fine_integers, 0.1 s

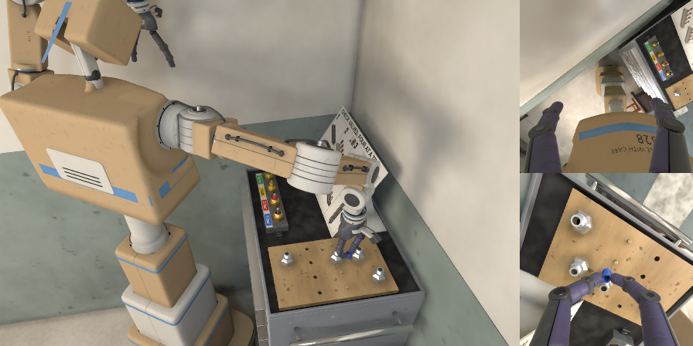R 137 -645 97, 0 0 -100, -87 50 0, 10, tips 0 -14 145, 0 13 146. L 295 60 535, 0 0 -100, 0 -100 0, 126, tips 0 75 146, 0 -74 147. Base. Camera -552 -729 941, 69 36 -63, 42 -91 -6
13691,-64528,9670,-15675,27202,-38,1018,0,-1367,14550,0,1311,14579,29503,5996,53475,-31397,2,27,12610,0,7456,14602,0,-7408,14653,0,0,0

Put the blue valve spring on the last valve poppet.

15775,-59853,11210,-15673,27208,52,0,0,-694,14316,0,264,14175,29531,6044,53465,-31413,1,11,12610,0,7458,14600,0,-7409,14653,2,-1,2
